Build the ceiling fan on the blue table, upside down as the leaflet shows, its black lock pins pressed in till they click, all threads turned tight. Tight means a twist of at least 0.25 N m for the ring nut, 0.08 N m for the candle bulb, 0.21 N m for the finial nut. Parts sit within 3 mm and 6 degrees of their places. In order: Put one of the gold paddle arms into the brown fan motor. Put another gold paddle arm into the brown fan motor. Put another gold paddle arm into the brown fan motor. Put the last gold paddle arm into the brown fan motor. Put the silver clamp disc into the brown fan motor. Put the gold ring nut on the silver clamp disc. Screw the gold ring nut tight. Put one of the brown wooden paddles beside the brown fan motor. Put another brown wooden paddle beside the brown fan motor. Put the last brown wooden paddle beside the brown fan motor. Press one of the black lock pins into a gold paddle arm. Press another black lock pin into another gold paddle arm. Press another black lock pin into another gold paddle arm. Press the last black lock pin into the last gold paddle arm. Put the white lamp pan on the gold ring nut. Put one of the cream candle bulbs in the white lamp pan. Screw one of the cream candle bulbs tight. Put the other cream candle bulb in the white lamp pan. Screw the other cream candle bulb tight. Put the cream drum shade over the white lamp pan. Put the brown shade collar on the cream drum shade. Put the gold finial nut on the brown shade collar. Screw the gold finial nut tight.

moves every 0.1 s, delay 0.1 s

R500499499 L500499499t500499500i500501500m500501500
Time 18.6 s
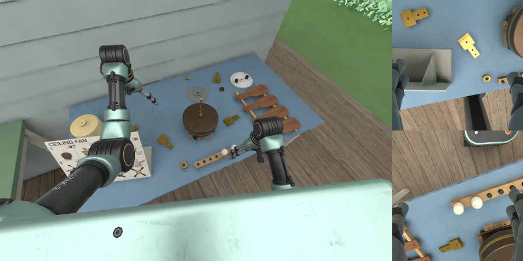C561 R561669316500600500401500490126t500425646i512574647m488574647e574630239 L436638364500600500599500510126t500575645i512426647m488426647e442606289

Lt500491500i500509500m500509500
Lt500488500i500512500m500512500
Lt500489500i500511500m500511500
Lt500492500i500511500m500511500
Lt500494500i500511500m500511500
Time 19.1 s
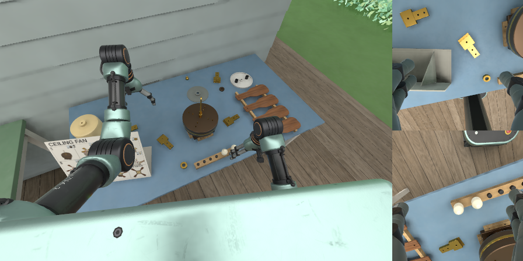C561 R561669316500600500401500490126t500425646i512574647m488574647e574630239 L437638364500600500599500510107t500562646i512439647m488439647e442606289

Lt500494500i500511500m500511500
Lt500494500i500510500m500510500
Lt500493500i500504500m500504500
Lt500492500i500503500m500503500
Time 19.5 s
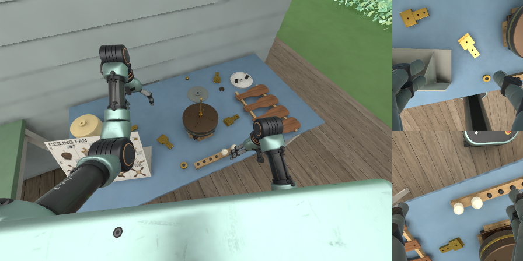C561 R561669316500600500401500490126t500425646i512574647m488574647e574630239 L437638364500600500599500510086t500555646i512452647m488452647e442606289

Lt500499500i500503500m500503500
Lt500488500i500514499m500514499
Lt500497500i500501500m500501500
Lt500490499i500505500m500505500
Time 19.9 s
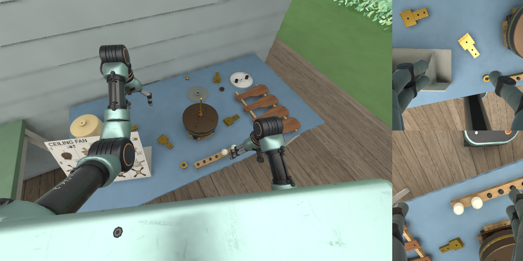C561 R561669316500600500401500490126t500425646i512574647m488574647e574630239 L437638364500600500599500510069t500546646i512460647m488460647e442606289

Lt500502499i500494500m500494500
hold
hold
Lt500502500
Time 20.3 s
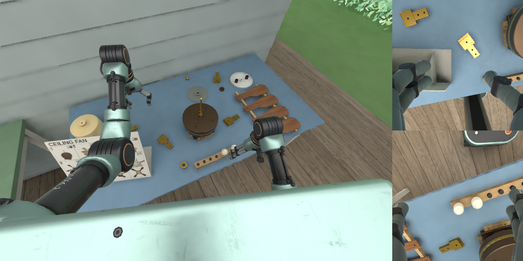C561 R561669316500600500401500490126t500425646i512574647m488574647e574630239 L437638364500600500599500510073t500546645i512456647m488456647e442606289

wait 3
B500500499
B503502492
B509505479
L499499500 B515508465
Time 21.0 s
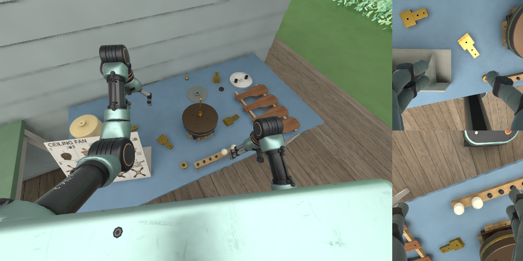C560 R561669316500600500401500490126t500425646i512574647m488574647e573630240 L436638364500600500599500510075t500547645i512455647m488455647e442606291

B520511453
B524513443
B528515434
B529516430
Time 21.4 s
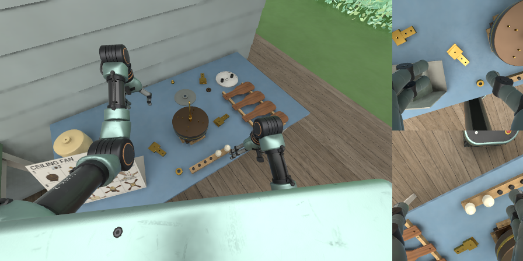C561 R561669316500600500401500490126t500425646i512574647m488574647e574630240 L436638364500600500599500510075t500547645i512455647m488455647e443606292

B530516427
B530515428
B528514433
B526514438
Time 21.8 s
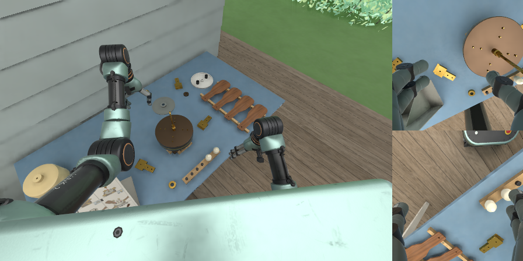C561 R561669316500600500401500490126t500425646i512574647m488574647e574630239 L437638364500600500599500510075t500547645i512455647m488455647e443606292

B523512446
B517509459
B511506472
B506504485
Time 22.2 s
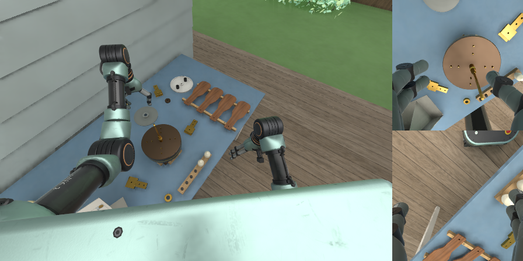C561 R561669315500600500401500490126t500425646i512574647m488574647e575629238 L437638363500600500599500510075t500547645i512455647m488455647e443606288

hold
hold
hold
hold
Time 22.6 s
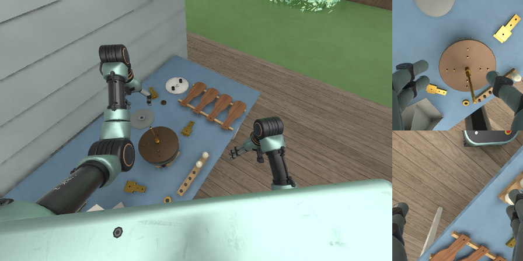C561 R561669316500600500401500490126t500425646i512574647m488574647e574630239 L436638364500600500599500510075t500547645i512455647m488455647e442606289

hold
hold
hold
hold
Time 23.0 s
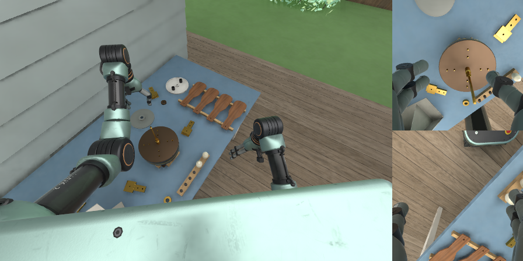C561 R561669316500600500401500490126t500425646i512574647m488574647e574630239 L436638364500600500599500510075t500547645i512455647m488455647e442606289

hold
hold
R500502499 L500502499
R500509500e499509501 L500509499e500508501
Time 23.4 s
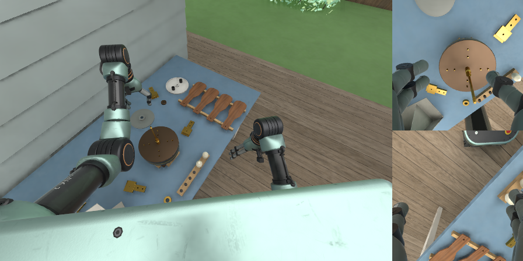C561 R561669316500600500401500490126t500425646i512574647m488574647e574630239 L436638364500600500599500510075t500547645i512455647m488455647e442606289

R500517499e499518502 L500517499e500517501
R500521499e499522501 L500522499e500521501
R500521499e499521501 L500521499e500520501
R500519499e499521502 L500518499e500519501
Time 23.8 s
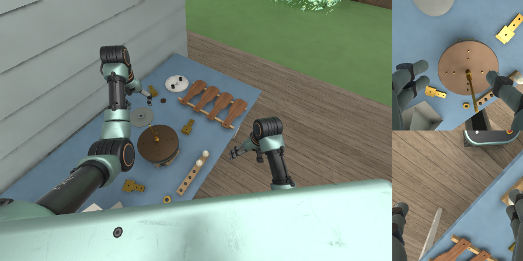C561 R561670316500600500401500490126t500425646i512574647m488574647e574631239 L436639364500600500599500510075t500547645i512455647m488455647e442608289

R500511499e500517502 L500510498e500515502
R500503499
L499499499
hold
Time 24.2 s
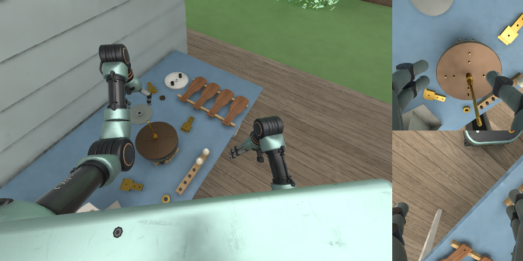C561 R561669316500600500401500490126t500425646i512574647m488574647e574629239 L436637364500600500599500510075t500547645i512455647m488455647e442606289

hold
hold
L490506495501508500500
L479512491501516499500
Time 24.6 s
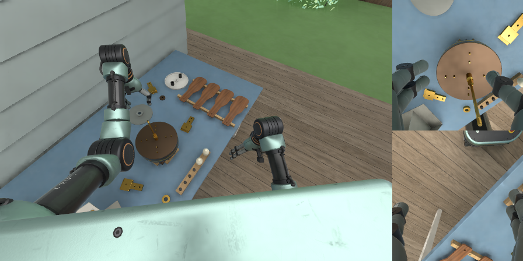C561 R561669316500600500401500490126t500425646i512574647m488574647e574630239 L435639363500600500600500506075t500547645i512455647m488455647e441607288

L469520486502524498500
L462523483503530498500
L460526479503535499500
L463525477503536499500
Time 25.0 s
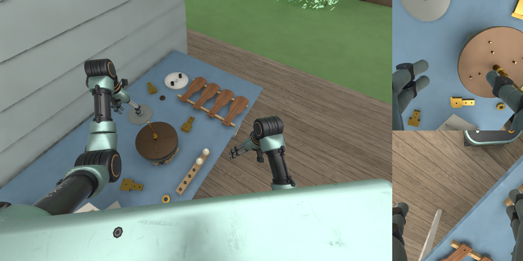C561 R561669316500600500401500490126t500425646i512574647m488574647e575630239 L420649357503600503593498464075t500547645i512454647m488455647e429613279

L465525474502537499500
L468522474502537499500
L470521473503537499500
L471521471503537499500
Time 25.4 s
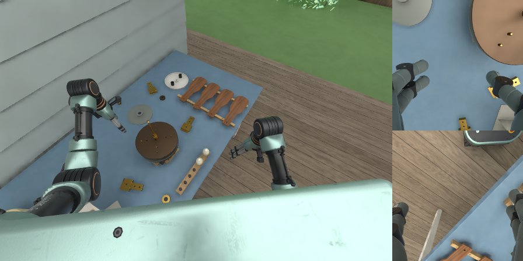C561 R561669316500600500401500490126t500425646i512574647m488574647e574630240 L405659346507600504559499419075t500547645i512454647m488454647e415617266

L471520470503537500500
L472519469503537501500
L474519468503536501500
L474518467503537501500
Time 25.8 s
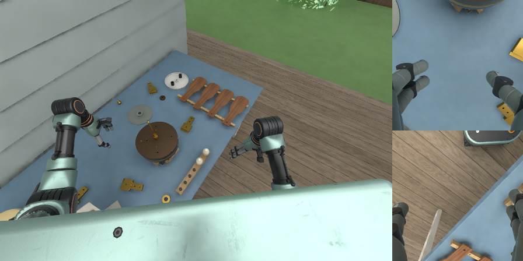C561 R561669316500600500401500490126t500425646i512574647m488574647e575630240 L393668333508600504508504400075t500547645i512454647m488454647e403617252

L473517467504537501500
L474516467504536501500
L475516465503536502500
L476515465503536502500
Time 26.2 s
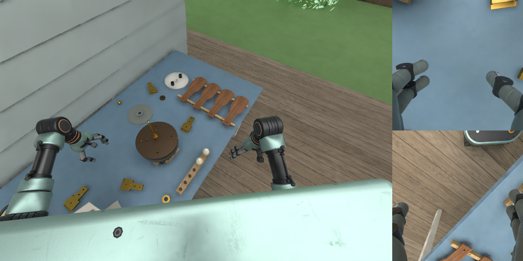C561 R561669316500600500401500490126t500425646i512574647m488574647e575630240 L382676318509600505453508412075t500547645i512454647m488454647e392613238

L476514464503537502500
L475513463502537503500
L475512463502537503500
L475511462502538503500
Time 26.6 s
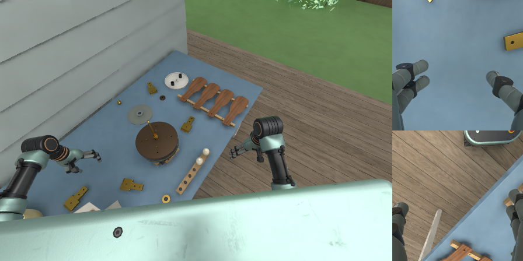C560 R561669316500600500401500490126t500425646i512574647m488574647e575630240 L370683303507600504414508450075t500547645i512454647m488454647e383605225

L476510462502537503500
L476509462501536503500
L475508461500537503500
L476507462500537503500
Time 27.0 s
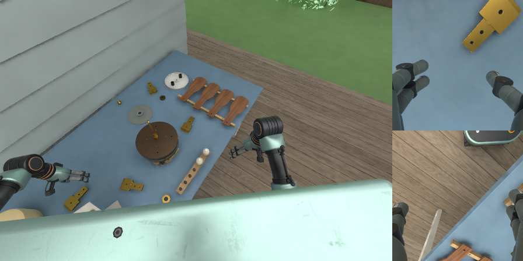C560 R561669316500600500401500490126t500425646i512574647m488574647e575630240 L359687286505600502400505504075t500547645i512454647m488454647e376594216

L478506464500535503500
L479505466500532503500
L483503472500525503500
L489502480500517502500
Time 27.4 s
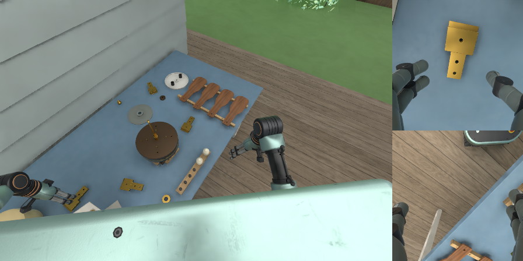C560 R561669316500600500401500490126t500425646i512574647m488574647e575630240 L350690272501600501412501548075t500547645i512454647m488454647e372584212

L495500489499510501500
hold
L501499500500500501500
hold
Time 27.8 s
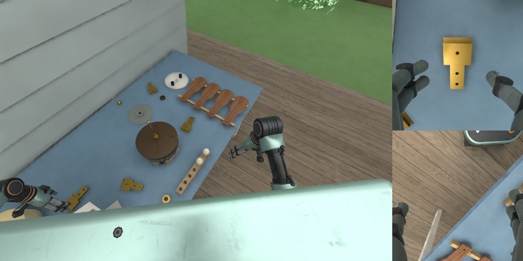C560 R561669316500600500401500490126t500425646i512574647m488574647e575630240 L348690270500600500417500556075t500547645i512454647m488454647e371582212

hold
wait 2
L502498498
hold
hold
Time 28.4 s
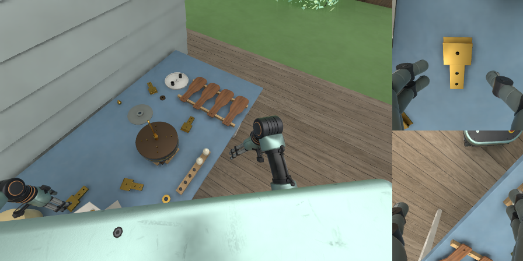C560 R561669316500600500401500490126t500425646i512574647m488574647e575630240 L349690269500600500417500556075t500547645i512454647m488454647e371582212

hold
L501507500
L501519500500499500500
L501531499500498500500
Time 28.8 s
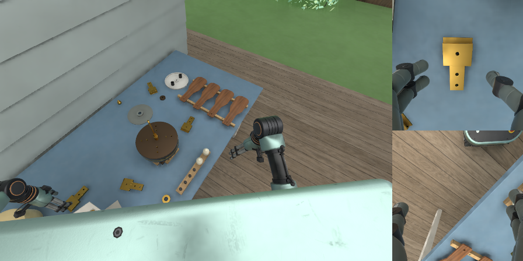C560 R561669316500600500401500490126t500425646i512574647m488574647e574630240 L349694270500600500417500555075t500547645i512454647m488454647e374588211

L501537500500497500500
L502535500
L501525500
L501512500
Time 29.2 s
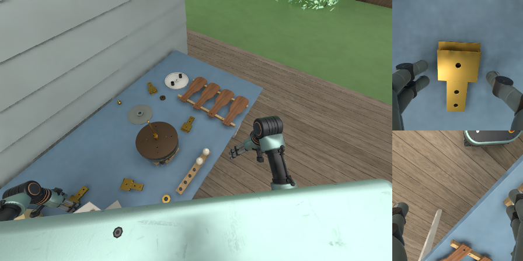C560 R561669316500600500401500490126t500425646i512574647m488574647e575630240 L349709270501600500415501553075t500547645i512454647m488454647e384604216

L501503499
hold
hold
L501499499t500491500i500508500m500508500
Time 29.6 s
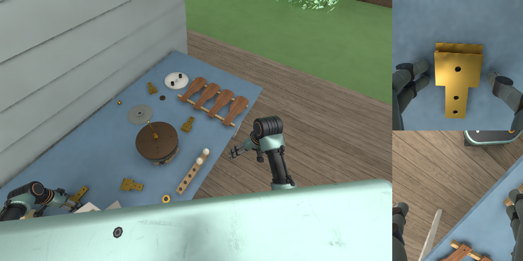C560 R561669316500600500401500490126t500425646i512574647m488574647e574630240 L349710270500600500415500553075t500547645i512454647m488454647e385605217

Lt500488500i500512500m500512500
Lt500488500i500512500m500512500
Lt500497500i500503500m500503500
Lt500487497i500509498m500509498
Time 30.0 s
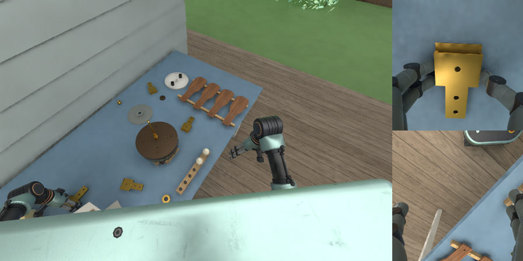C560 R561669316500600500401500490126t500425646i512574647m488574647e574630240 L349710270500600500415500553055t500536645i512464646m488464646e385605217

Lt500474492i500519496m500519496
Lt500467488i500526493m500526493
Lt500469489i500525494m500525494
Lt500468489i500528493m500527493
Lt500469490i500527494
Lt500470490i500526494m500526494
Lm500525494
Lt500471491i500525494
L501497499m500524494
